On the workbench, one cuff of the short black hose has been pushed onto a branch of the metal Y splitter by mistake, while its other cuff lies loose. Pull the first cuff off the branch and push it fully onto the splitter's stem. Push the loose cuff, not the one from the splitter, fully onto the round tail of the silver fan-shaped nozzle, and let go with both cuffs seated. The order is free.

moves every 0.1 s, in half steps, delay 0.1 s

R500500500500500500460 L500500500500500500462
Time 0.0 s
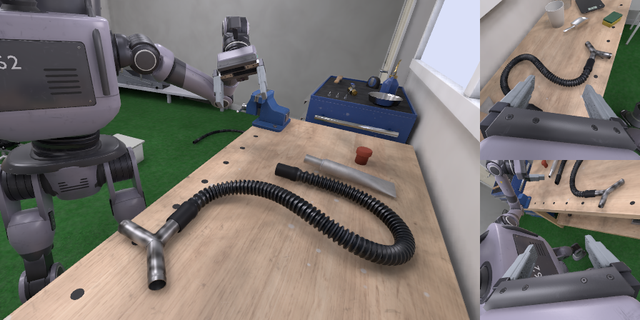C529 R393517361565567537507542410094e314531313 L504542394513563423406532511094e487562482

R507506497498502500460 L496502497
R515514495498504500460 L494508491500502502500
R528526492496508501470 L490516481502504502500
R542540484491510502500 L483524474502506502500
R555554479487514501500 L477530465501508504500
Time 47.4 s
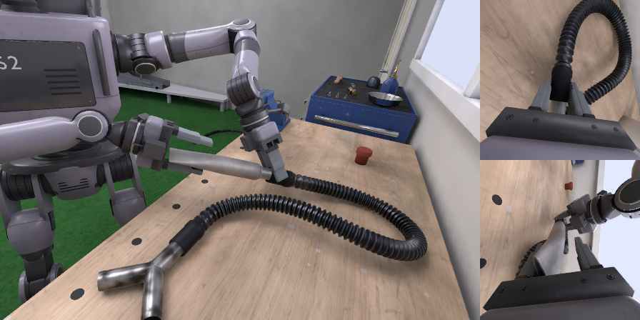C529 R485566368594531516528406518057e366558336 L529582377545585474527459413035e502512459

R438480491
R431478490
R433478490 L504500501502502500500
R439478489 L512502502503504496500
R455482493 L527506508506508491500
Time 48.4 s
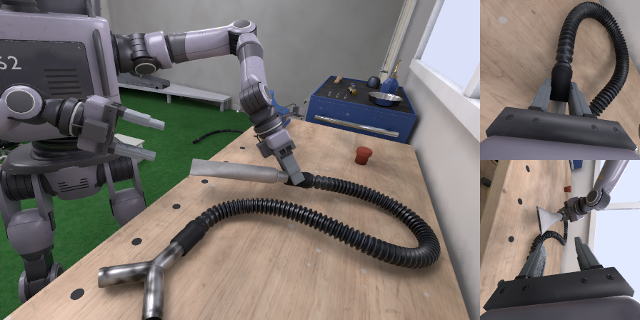C529 R463557364593532517529406517057e349558325 L544586381557579477504469405035e502514459

R498494500 L539524510510512484500
R498496500 L523528505506508489525
L510524502
R500500500 L504516501
L500508500
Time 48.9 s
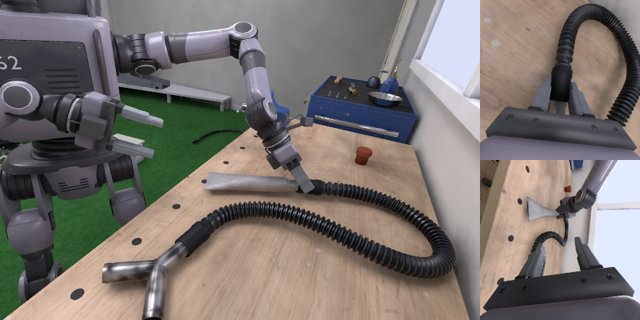C529 R463556364593533517530406518057e349557324 L550593383562575477495474404047e503515457

hold
L496494499e498490500
L493482503e495482503
L489462504
L486444507
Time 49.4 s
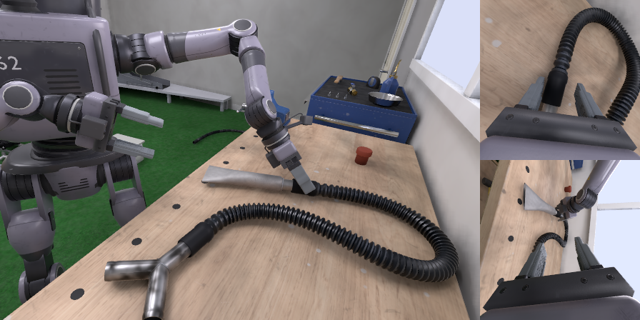C529 R463556364593533517530406518057e349557324 L549589383562575476495474404060e502512458

L481430510
L478424510
L476422509
L478424510
L482440509
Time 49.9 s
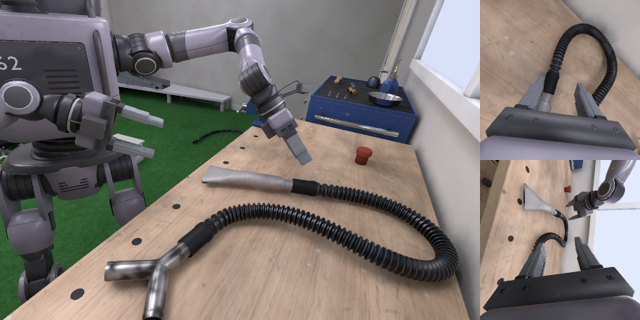C529 R463556364593533517530406518057e349557324 L543568385562575476495474404060e500512468

L489460506
L493480503
hold
hold
hold
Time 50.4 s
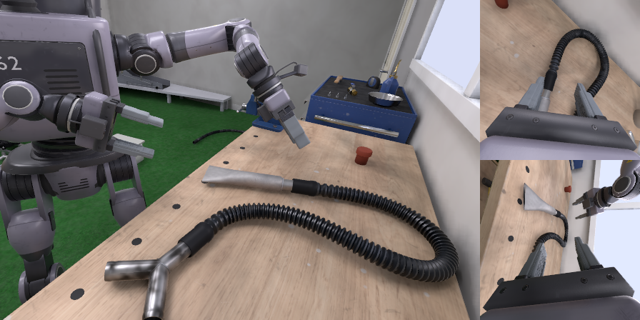C529 R463556364593533517530406518057e349557324 L541563386562575477495474404060e499512470

hold
hold
hold
hold
hold
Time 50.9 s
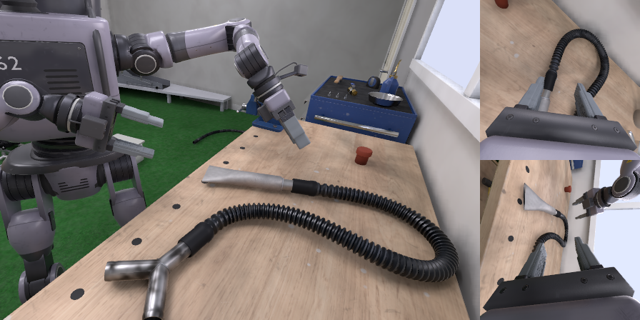C529 R463556364593533517530406518057e349557324 L541563386562575477495474404060e499512470

hold
hold
hold
hold
hold
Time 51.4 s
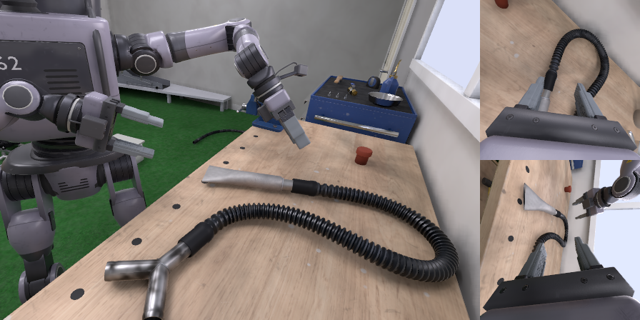C529 R463556364593533517530406518057e349557324 L541563386562575477495474404060e499512470

done
